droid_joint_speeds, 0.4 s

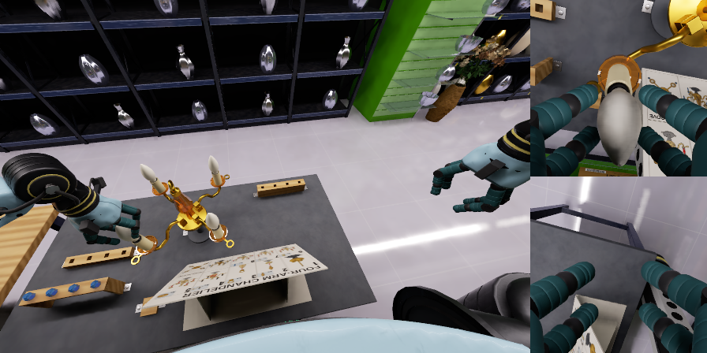R joints 78 116 -63 124 -77 100 -6, 276 -469 400, 0 0 -100, -96 -28 0, 33, tips 18 -25 131, 19 24 131, -19 24 131, -19 -24 131. L joints 85 83 -89 126 -92 86 -35, 376 311 288, 1 -2 -100, 20 -98 2, 29, tips 19 22 131, 19 -23 131, -19 -22 131, -19 22 131. Torso joints 820. Base. Head -10 50. Camera 128 -14 735, 63 -11 -77, -17 -98 0

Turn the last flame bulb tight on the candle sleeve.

[0.01, 0.00, -0.01, 0.00, 0.00, 0.00, 0.00, 0.70, 0.000, 0.000, 0.000, 0.000, 0.000, 0.000, 0.000, 0.000, 0.000, 0.000, 0.000, 0.000, -0.09, 0.02, 0.09, 0.01, 0.00, 0.00, 2.03, 0.75, 0.000, 0.000, 0.000, 0.000, 0.000, 0.000, 0.000, 0.000, 0.000, 0.000, 0.000, 0.000, 0.001, 0.000, 0.000, 0.000, 0.00, 0.00]
